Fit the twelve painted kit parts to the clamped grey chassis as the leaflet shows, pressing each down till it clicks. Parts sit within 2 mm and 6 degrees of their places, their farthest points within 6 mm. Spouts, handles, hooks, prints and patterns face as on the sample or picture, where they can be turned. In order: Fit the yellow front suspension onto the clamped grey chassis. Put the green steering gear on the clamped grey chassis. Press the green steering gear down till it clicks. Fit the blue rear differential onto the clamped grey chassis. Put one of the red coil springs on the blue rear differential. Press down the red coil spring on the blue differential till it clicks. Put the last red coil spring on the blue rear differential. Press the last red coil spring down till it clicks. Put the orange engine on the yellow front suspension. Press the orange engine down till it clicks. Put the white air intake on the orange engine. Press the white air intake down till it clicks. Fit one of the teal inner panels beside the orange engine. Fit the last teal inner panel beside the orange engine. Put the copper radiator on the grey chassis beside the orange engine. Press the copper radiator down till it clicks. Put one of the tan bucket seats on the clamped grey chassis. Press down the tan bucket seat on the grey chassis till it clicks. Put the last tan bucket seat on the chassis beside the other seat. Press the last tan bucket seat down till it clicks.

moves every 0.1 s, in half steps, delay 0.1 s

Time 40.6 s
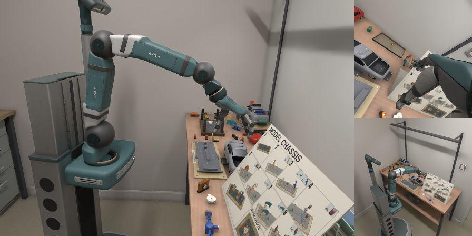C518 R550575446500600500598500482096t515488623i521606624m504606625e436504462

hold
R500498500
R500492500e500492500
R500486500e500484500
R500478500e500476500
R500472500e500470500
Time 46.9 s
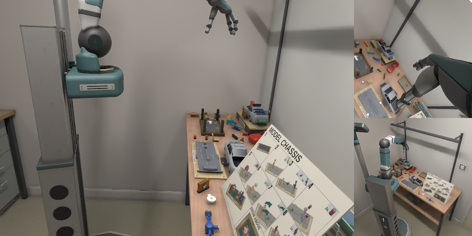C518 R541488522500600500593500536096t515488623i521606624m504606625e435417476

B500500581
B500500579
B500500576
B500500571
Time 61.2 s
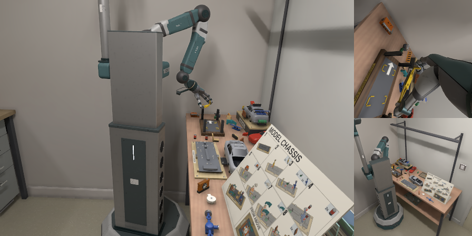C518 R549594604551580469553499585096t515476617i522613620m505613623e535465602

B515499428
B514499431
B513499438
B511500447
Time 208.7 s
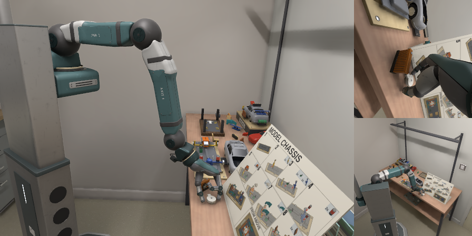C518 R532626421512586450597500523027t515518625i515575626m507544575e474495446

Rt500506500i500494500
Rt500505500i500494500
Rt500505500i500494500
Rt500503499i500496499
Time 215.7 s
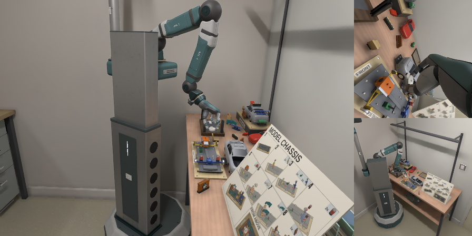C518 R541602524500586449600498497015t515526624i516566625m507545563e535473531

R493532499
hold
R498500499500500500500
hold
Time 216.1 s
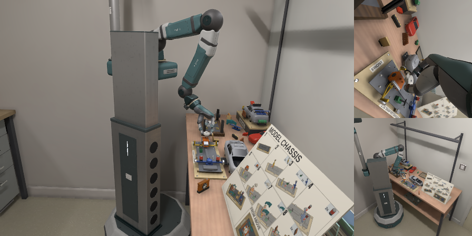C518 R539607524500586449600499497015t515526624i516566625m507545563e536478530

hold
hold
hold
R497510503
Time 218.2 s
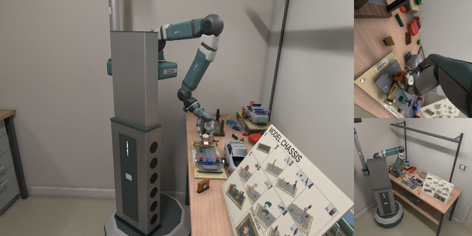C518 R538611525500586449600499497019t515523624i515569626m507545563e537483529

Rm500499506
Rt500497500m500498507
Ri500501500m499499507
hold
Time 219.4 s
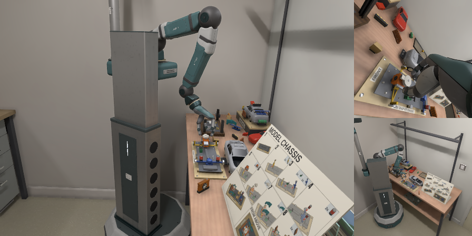C518 R538608524496596471595495469026t515518624i515576626m506543574e534475528

hold
R498500499503504500500
hold
hold
R500498500507508498500t500512500i500487500
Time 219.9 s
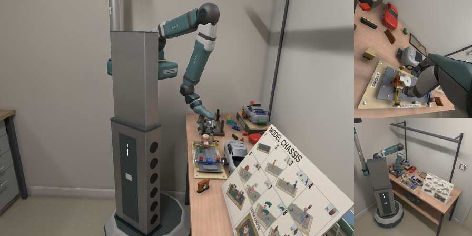C518 R538608524495598481590496458027t515518624i515576626m506544575e532472527

R500498497512516495500
R500500497508514497500t500511500i501486499
Rt500509500
Rt500502499i500494498
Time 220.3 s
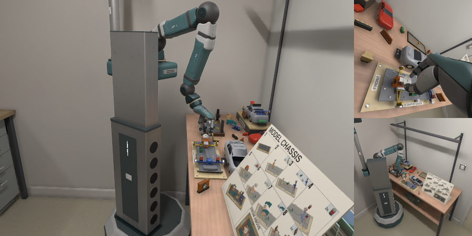C518 R538608524496599487587496450009t515529624i516563626m507544575e531471527

R500500500500500500500t501513495i502484494m500500497
Rt500503499i500498499m500499500
Rt501514496i502490496m500500498
Rt501516495i502489495m500500497
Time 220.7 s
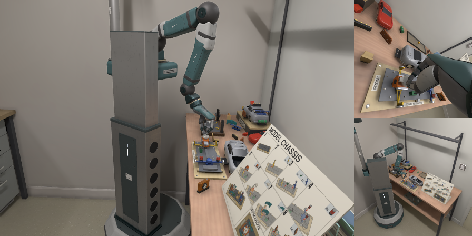C518 R538608524496599487586497450000t516538622i517552622m507543573e531471527

Rt503525488i504478488m500500497
Rt500494502i499508503m500500502
Rt500495502i499507503m500500501
R500504500t500494502i499508503m500500503
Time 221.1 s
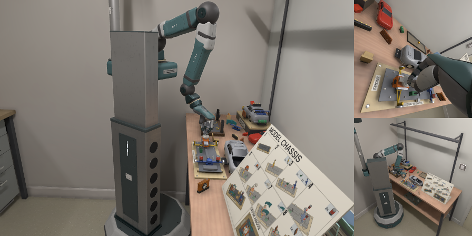C518 R538608524496599487587497450000t515541622i517551623m507544571e531471527

R499510502t500503499i500498499m499500500
R499512502t500501500i499500500m500500501
R499518502t501505499i501495499m500500498
R497522500t502511496i502489496m500500497
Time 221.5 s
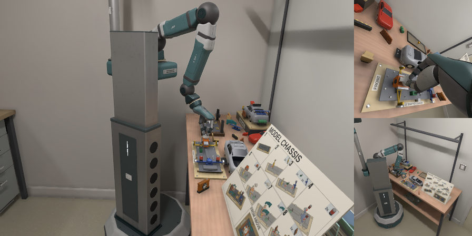C518 R538608524497599487587496450000t515538623i516557624m506544573e531472527

R497526500t503517494i503483493
R497526500t502513495i502487494m500500497
Rt502512496i502488495m500500497
Rm500500497
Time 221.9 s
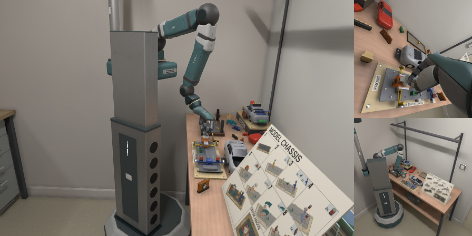C518 R538609524497599486586495450000t515543621i517553623m506544570e532473527

hold
Rt502509497i502490496m500500497
Rt502508497i502491497m500500497
R497522500t502507497i501492497
R499512502t501503499i500496499m500500501
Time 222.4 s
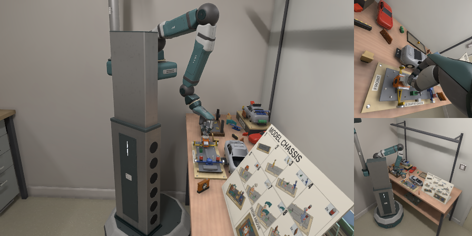C518 R538609524497599486586495450000t515543622i517553623m506544566e532473527

R500504500t500496502i499502501m500500502
R500494500t501490503i499507502m500499507
R501486498i499508502m500500505
R501486498t500493501i499505501m500501504
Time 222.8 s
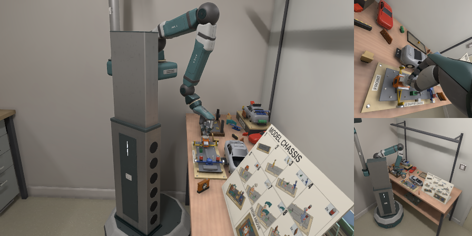C518 R538608524496599487586496450000t515540623i516556624m506544568e531471527

Rm500500502
Rt500499500m500500502
Rm500500502
R500498500m500500502
R499490502
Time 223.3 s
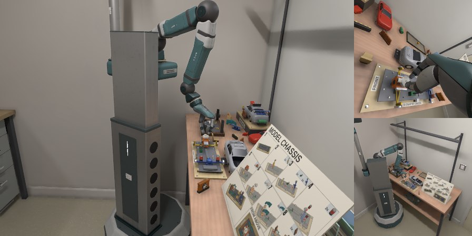C518 R538606524496599487587497450004t515533624i516560625m506544573e531469527

R499478502
R500466500
R500458500
R500458500
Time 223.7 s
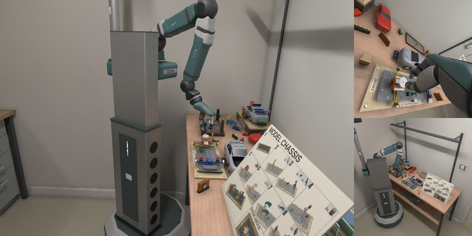C518 R538601524496599487587497450004t515533624i516560625m507544574e528462530

R500462500
R500476500
hold
hold
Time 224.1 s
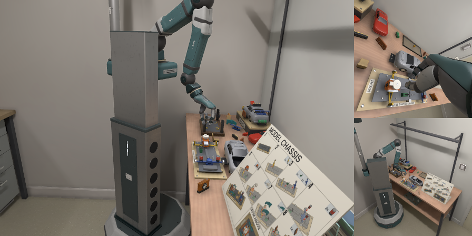C518 R538594524496599487587496450004t515533624i516560625m507544574e525456532

hold
B498500497
B494500487
B488500472
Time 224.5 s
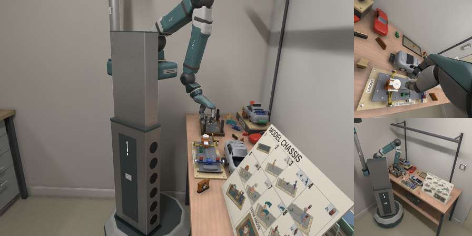C518 R537594523496599487586497450004t515533624i516560625m507544574e525456532

R498500496 B482501457
B476501446
B472502437
B469502431
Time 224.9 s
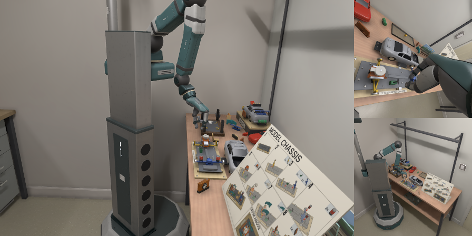C518 R525594506494599487579497438004t515533624i516560625m507544574e516456519

B468502427
B467502427
B469502429
B471502436
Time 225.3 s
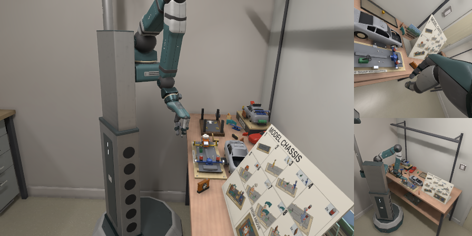C518 R502594483492599489563497423004t515533624i516560625m507544574e495456498

B475502444
B480501456
B487501470
B493501484
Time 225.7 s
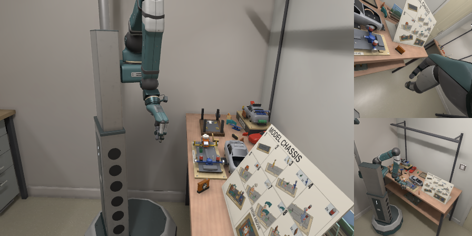C518 R481594470490599490550497413004t515533624i516560625m507544574e474456484

R502500501 B501500491
R502500501 B512500488
B525500474
B538499460
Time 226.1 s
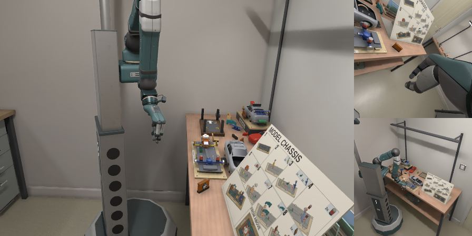C518 R481594470490599491547496412004t515533624i516560625m507544574e474456483

R502500501 B548498447
B556497440
B561497435
B564496434
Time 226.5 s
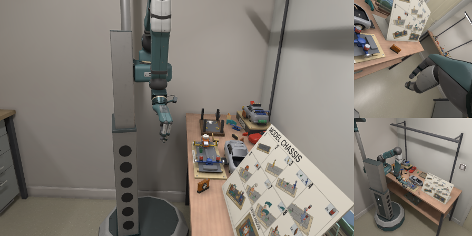C518 R490594471488599493531496405004t515533624i516560625m507544574e486456485

B563496433
B559496438
B553497446
B544498456
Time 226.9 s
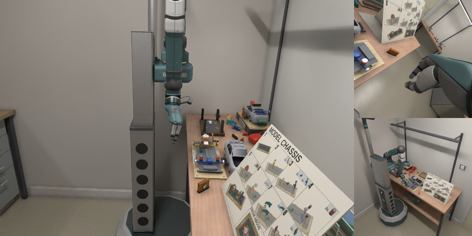C518 R499594470487599495514497401004t515533624i516560625m507544574e496456485

B532499468
B519499480
R497500500
hold
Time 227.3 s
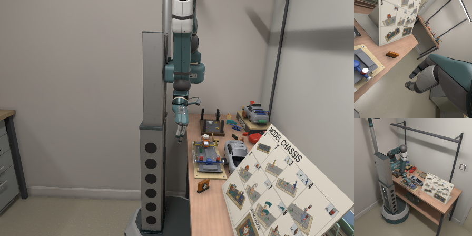C518 R504594468487599496506497400004t515533624i516560625m507544574e503456484

hold
hold
hold
hold
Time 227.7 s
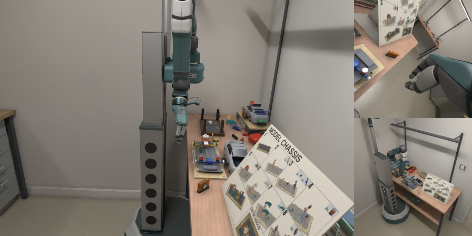C518 R504594469487599496506497400004t515533624i516560625m507544574e503456484

hold
Ri500501500
Rt500493501i500509502m499500506
Rt499479503i499525503m499505524
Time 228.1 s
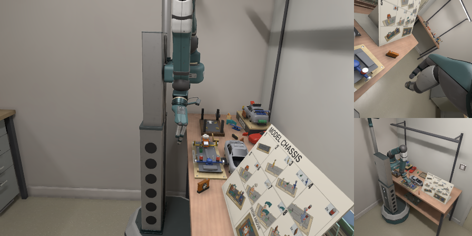C518 R504594469487599496506497400004t515533624i516561625m506544575e503456484

Rt500465501i501535500m497528544
Rt500464498i504534497m497552542
Rt501475496i506521496m498550524
Rt500487497m502533507
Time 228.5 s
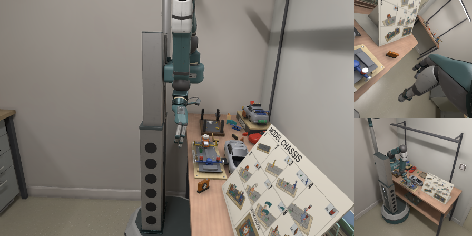C518 R504594469487599496506497400078t515496625i518600626m502580624e503456484

Rm501518500
Ri501501500
R501500498t500504501i500496501m501497499
R519492493500492500500t500511501i500484501m500489500
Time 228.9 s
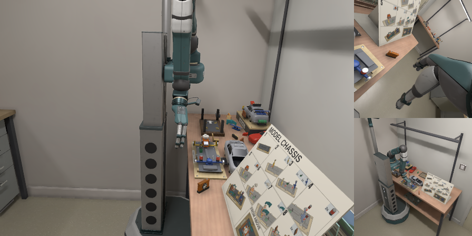C518 R504594469487599496506497400096t515488623i521606624m504605625e503456484

R542480486500484503500t500515501m500488500
R574466479500474503500t500512500i500489500m500488500
R598456476500466503500t500511500i500489500m500488500
R613452479499460504500t500512500i500488500m500488500
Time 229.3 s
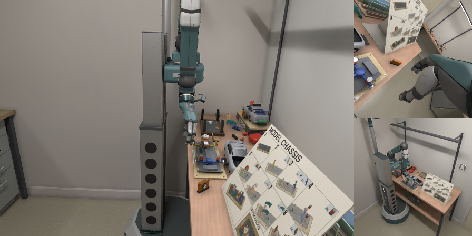C518 R515589465486599494521497402070t515504624i521588626m504590625e510451486

R621450486497458503500t500513500i500489500m500488500
R626450495497460503500t500511500i500488500m500488500
R628450505499460502500t500510500i500488500m500488500
R627450515499460502500t500509500i500487500m500488500
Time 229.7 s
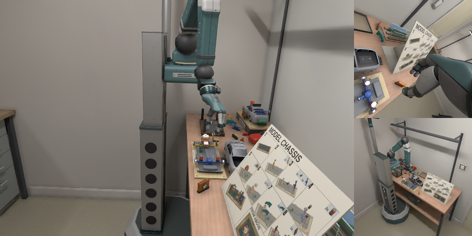C518 R543577462486598488552497415037t515519625i521571626m504573625e529438501

R627450525499460502500t500510500i500494500m500495500
R624452534497460503500t500509500i500496500m500494500
R622454542497460503500t500504500
R619458552497462500500t500501499i500497499m500499499
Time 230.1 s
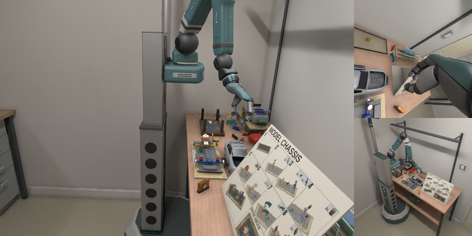C518 R568567468488598482575497434019t515529625i521563626m504564626e537431515

R617462564497462500500t501509498i500493498m500496499
R613472574497462500500t500502500i501500500m500499500
R609480581499460502500i500502501
R603486592499460502500i500503501
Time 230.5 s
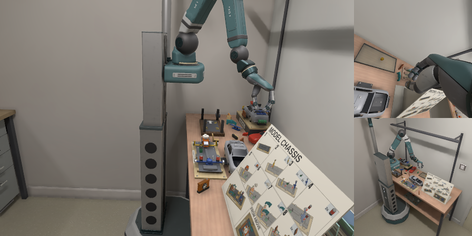C518 R588561480492597477589497454013t516533624i521560625m504562625e541428524

R597486599497460500500
R587488607497460500500
R580490612497462500500
R571490620497462500500
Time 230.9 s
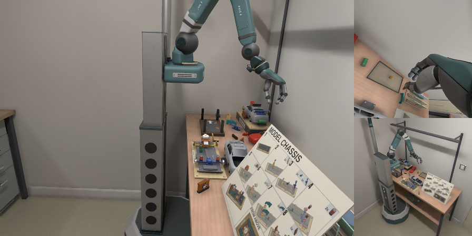C518 R607558500497596473598498482016t515531624i521562626m504562625e546427533

R563490626497462500500
R552490630497462500500
R542490632497462500500
R531492635497462497500
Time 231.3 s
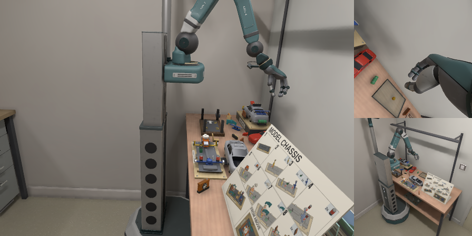C518 R620555529506595471599498514016t515531624i521562626m504562625e549426546

R523496639497462497500
R511502640497462500500
R502510639497462500500
R492518638498462499500
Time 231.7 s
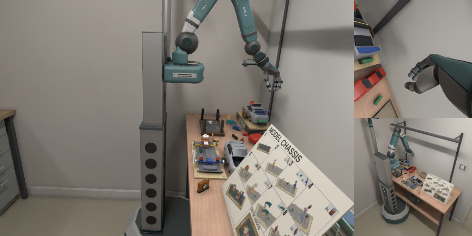C518 R623555557515594471591498541016t515531624i521562626m504562625e551426556

R482524637498462499500
R470526635497460497500
R463526632497462497500
R453526628498462499500
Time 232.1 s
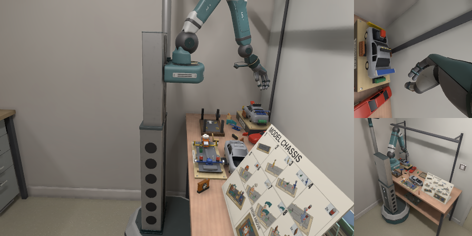C518 R618560584524593474576499565016t515531624i521562626m504562625e553429567

R445526624498462499500
R435526621498460499500
R426528616498460499500
R419532609498462499500
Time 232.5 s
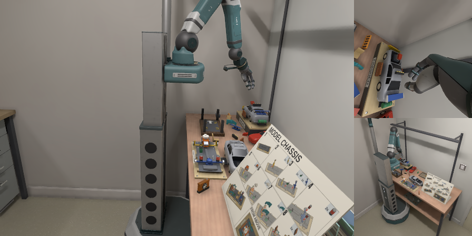C518 R608565605531592478557500582016t515531624i521562626m504562625e553431576

R415538604500462497500
R423560586500466497500
R435586566498474499500
R458612540500484500500
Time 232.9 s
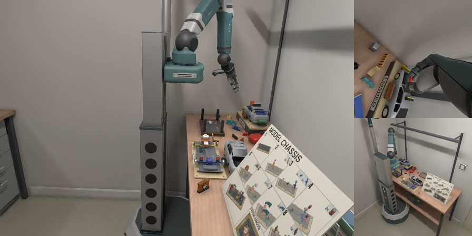C518 R591578626538591486533501594016t515531624i521562626m504562625e555441595

R479626519
R489630506
R495626503500498500500
R496606502
